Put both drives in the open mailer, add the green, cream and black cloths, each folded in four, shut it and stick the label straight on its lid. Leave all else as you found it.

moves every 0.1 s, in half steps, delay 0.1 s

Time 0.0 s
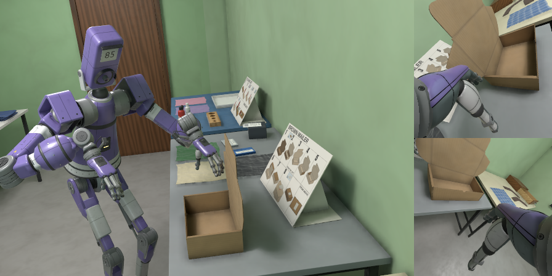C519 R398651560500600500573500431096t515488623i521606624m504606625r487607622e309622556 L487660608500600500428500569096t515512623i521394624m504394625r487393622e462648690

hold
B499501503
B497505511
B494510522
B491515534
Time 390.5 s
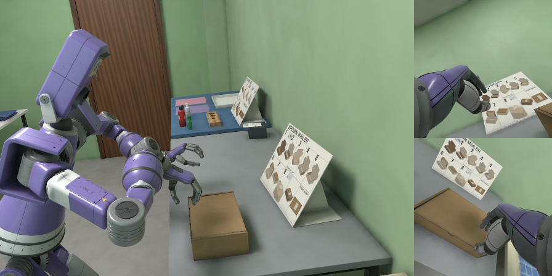C519 R469649527500600500600500508039t515520624i521573626m504574625r488574622e439621452 L479650614587547487452588493022t515472625i521435625m504435625r488434621e374614659

L504500500516502497500
L503500501
hold
hold
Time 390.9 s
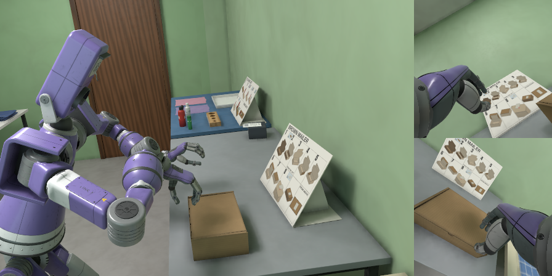C519 R469649527500600500600500508039t515520624i521573626m504574625r488574622e439621452 L480649615588546492454589504022t515472625i521435625m504435625r488434621e374613659

hold
B500502500
B501504500
B502506500
B502508500
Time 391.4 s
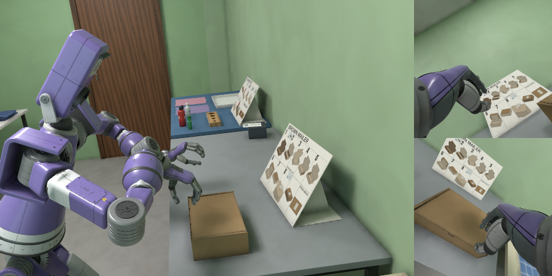C519 R469649528500600500600500508039t515520624i521573626m504574625r488574622e439621453 L480649616588546492454589504022t515472625i521435625m504435625r488434621e374613660

L500500500501500502500 B502510500
B503512500
B503514500
B504516500
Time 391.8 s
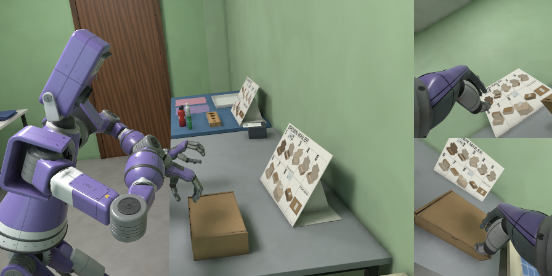C519 R470649533500600500600500508039t515520624i521573626m504574625r488574622e440621458 L481649620588547492453588504022t515472625i521435625m504435625r488434621e375613665

B504518501
B505519501
B505521500
B506523500
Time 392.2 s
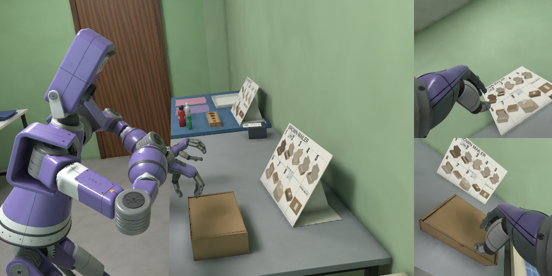C519 R471649540500600500600500508039t515520624i521573626m504574625r488574622e441621463 L482649627588547492453588504022t515472625i521435625m504435625r488434621e376613671

B506525500
B506526501
B506528501
B507530501
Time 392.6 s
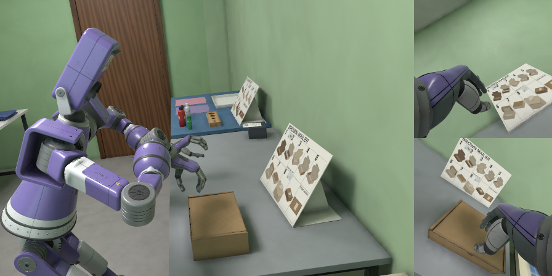C519 R473649550500600500600500508039t515520624i521573626m504574625r488574622e442621474 L484649638588547492453588504022t515472625i521435625m504435625r488434621e377613681

B508532500
B508533500
B508534500
B508535501
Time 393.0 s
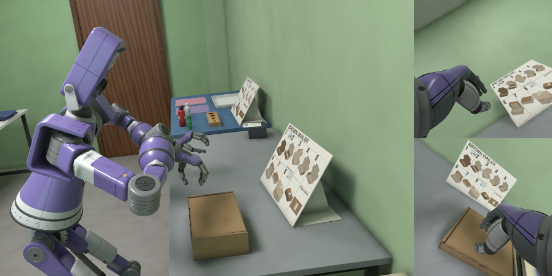C519 R475649565500600500600500508039t515520624i521573626m504574625r488574622e445621490 L486649653588547492453588504022t515472625i521435625m504435625r488434621e379613698

B509536501
B509537501
B509538500
B509539500
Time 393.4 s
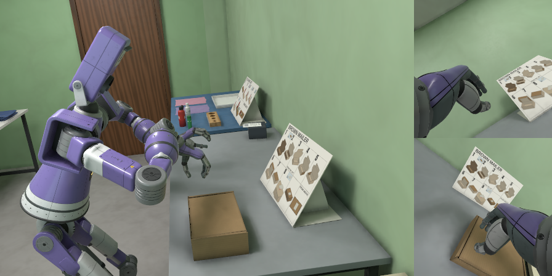C519 R477649581500600500600500509039t515520624i521573626m504574625r488574622e448621506 L488649669588547492453588504022t515472625i521435625m504435625r488434621e382613713

B510540500
B510541501
B510542501
B510543501
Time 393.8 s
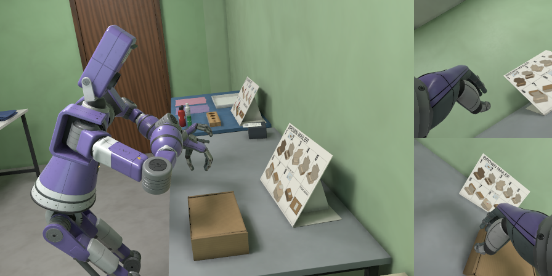C519 R480649598500600500600500509039t515520624i521573626m504574625r488574622e450621523 L491649686588547493453588504022t515472625i521435625m504435625r488434621e384613730

B510543501
B510543501
B510543500
B510543500
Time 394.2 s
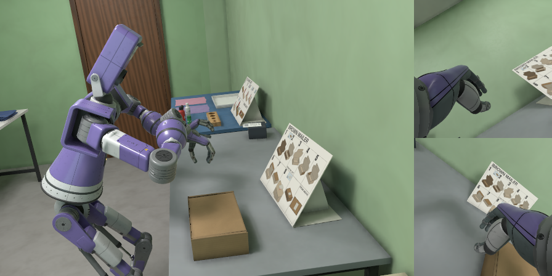C519 R482649614500600500600500509039t515520624i521573626m504574625r488574622e453621537 L493649702588547493453588504022t515472625i521435625m504435625r488434621e386613743

B511544501
B511543501
B511543501
B510542500
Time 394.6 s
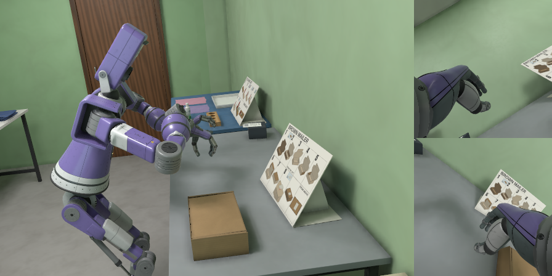C519 R485649633500600500600500509039t515520624i521573626m504574625r488574622e456621555 L495649721588547493453588504022t515472625i521435625m504435625r488434621e388613762

B510542501
B510542501
B510542501
B510542500
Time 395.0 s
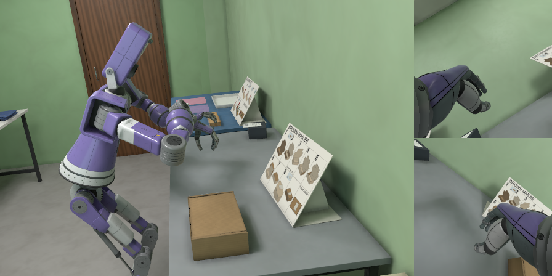C519 R488649650500600500600500509039t515520624i521573626m504574625r488574622e458621573 L498649738588547493453588504022t515472625i521435625m504435625r488434621e391613779

B509540500
B509540500
B509538501
B509538501
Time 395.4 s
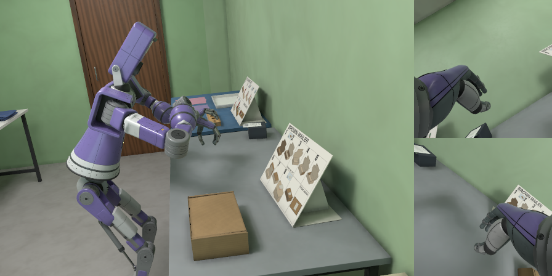C519 R490649669500600500600500509039t515520624i521573626m504574625r488574622e461621594 L500649757588547493453588504022t515472625i521435625m504435625r488434621e394613800

B509537501
B509536500
B508535500
B508533501
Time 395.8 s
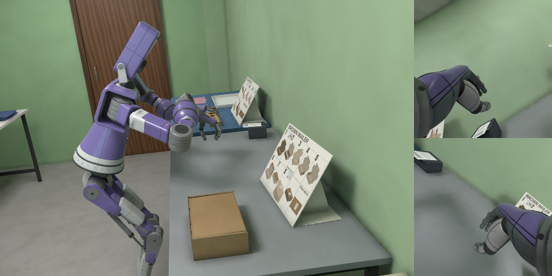C519 R493649685500600500600500510039t515520624i521573626m504574625r488574622e464621609 L503649773588547493453588504022t515472625i521435625m504435625r488434621e396613816

B508531501
B508531501
B507529500
B506528500
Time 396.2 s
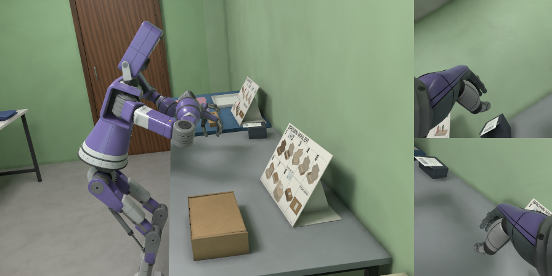C519 R495649696500600500600500510039t515520624i521573626m504574625r488574622e465621619 L504649785588547493453588504022t515472625i521435625m504435625r488434621e397613826

B506526500
B505524500
B505522501
B505521501
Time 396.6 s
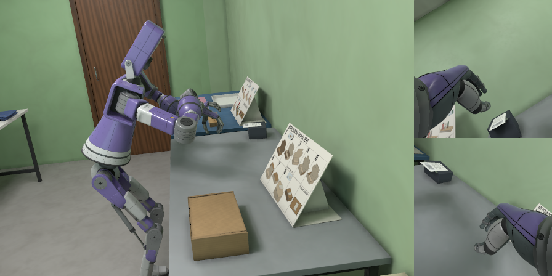C519 R496649708500600500600500510039t515520624i521573626m504574625r488574622e467621633 L506649796588547493453588503022t515472625i521435625m504435625r488434621e398613839

L500500500 B505519500
B504517500
B504515500
B503513500
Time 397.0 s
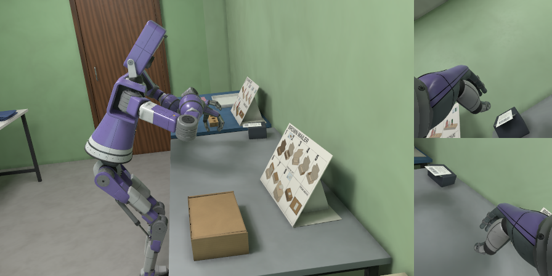C519 R497649715500600500600500510039t515520624i521573626m504574625r488574622e468621639 L507649803588547494453588503022t515472625i521435625m504435625r488434621e399613845

B503511500
B502509500
B502507500
B501505500
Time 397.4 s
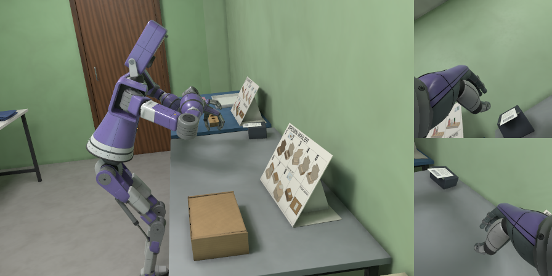C519 R498649719500600500600500510039t515520624i521573626m504574625r488574622e469621643 L507649808588547494453588503022t515472625i521435625m504435625r488434621e400613849

hold
hold
hold
L506508499
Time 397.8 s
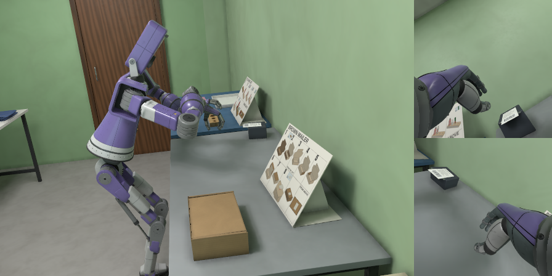C519 R498649720500600500600500510039t515520624i521573626m504574625r488574622e469621645 L507649808588547494453588503022t515472625i521435625m504435625r488434621e400613851

L513518501
L522532499499500498500
L529540500
L539548498501502497500
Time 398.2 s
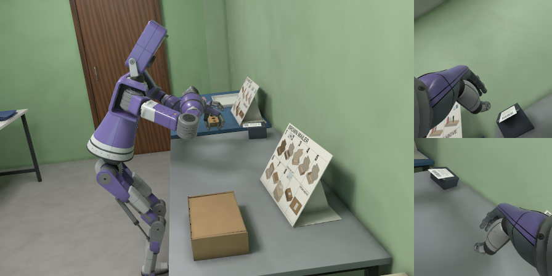C519 R498649720500600500600500510039t515520624i521573626m504574625r488574622e469621645 L511655808588546493454589503022t515472625i521435625m504435625r488434621e403619849

L546550499
L548554498499500498500
L549552497499500498500
L549548497
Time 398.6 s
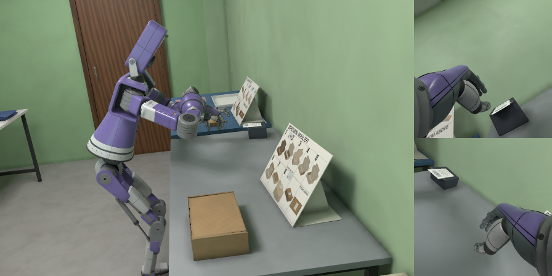C519 R498649720500600500600500510039t515520624i521573626m504574625r488574622e469621645 L520664808589545493455589503022t515472625i521435625m504435625r488434621e408627845

L551546497501500497500
L549540496
L544532495
L534524498
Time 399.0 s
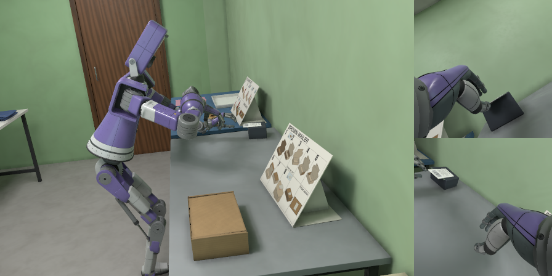C519 R498649720500600500600500510039t515520624i521573626m504574625r488574622e469621645 L530673807590543492457590504022t515472625i521435625m504435625r488434621e417636837

L523516498
L513508499
hold
hold
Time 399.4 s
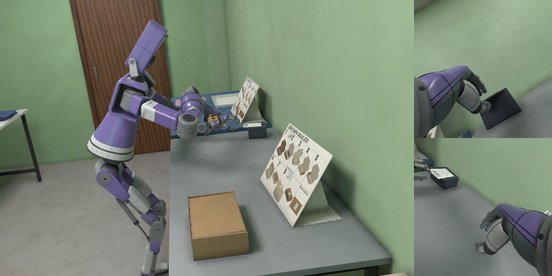C519 R498649720500600500600500510039t515520624i521573626m504574625r488574622e469621645 L534676807590544492457590504022t515472625i521435625m504435625r488434621e421639833

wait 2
L505500502
L513500501e514496496
L523500498
L531500497
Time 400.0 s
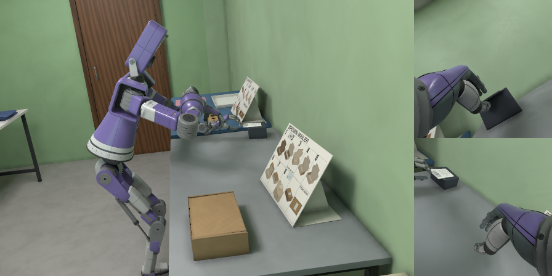C519 R498649720500600500600500510039t515520624i521573626m504574625r488574622e469621645 L535676807590544493456590504022t515472625i521435625m504435625r488434621e422639833

L536500497
L534500498
L527500497
L519500498
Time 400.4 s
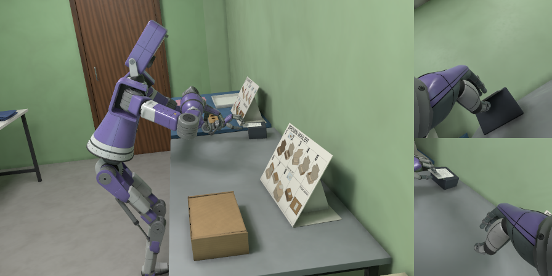C519 R498649720500600500600500510039t515520624i521573626m504574625r488574622e469621645 L543676806590544493457590504022t515472625i521435625m504435625r488434621e429640828

hold
hold
L500500500
hold
Lt500496500i500502500m500502500r500502500
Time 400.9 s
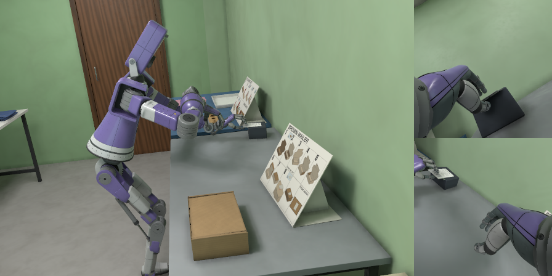C519 R498649720500600500600500510039t515520624i521573626m504574625r488574622e469621645 L545676806590544493456590504022t515472625i521435625m504435625r488434621e430640828

Lt500494500i500505500m500504500r500504500
Lm500504500r500504500
Lt500495500i500505500m500504500r500504500
Lt500495500i500505500m500505500r500504500
Lt500495500i500505500r500504500
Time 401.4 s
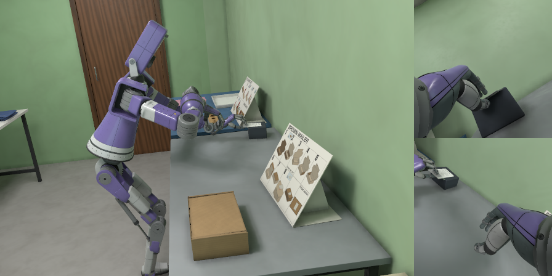C519 R498649720500600500600500510039t515520624i521573626m504574625r488574622e469621645 L545676806590544493456590504011t515466625i521440625m504439625r488439621e430640828

Lt500495500i500505500m500505500r500504500
Lt500495500i500505500m500505500r500504500
Lt500495500i500505500m500505500r500504500
Lt500499500i500501500m500505500r500505500
